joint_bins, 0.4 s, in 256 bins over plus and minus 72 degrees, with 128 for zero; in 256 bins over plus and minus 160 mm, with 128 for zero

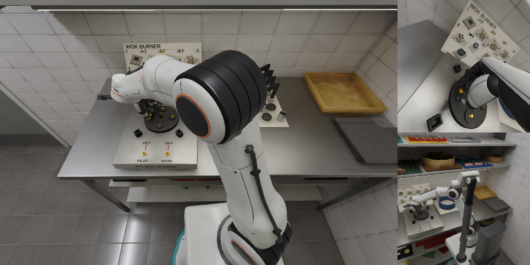R joints -39 22 101 -58 46 68, 613 335 104, 1 0 -100, 99 -16 1, 16, tips 17 45 176, 34 79 178, 9 87 179, -14 59 80, -31 59 72. Torso joints 512. Base. Camera 15 152 711, 60 -6 -80, -10 -100 0

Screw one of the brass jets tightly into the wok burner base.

126 131 124 124 139 137 2 129 129 128 128 128 128 128 128 128 127 129 127 128 128 128 128 128 128 128
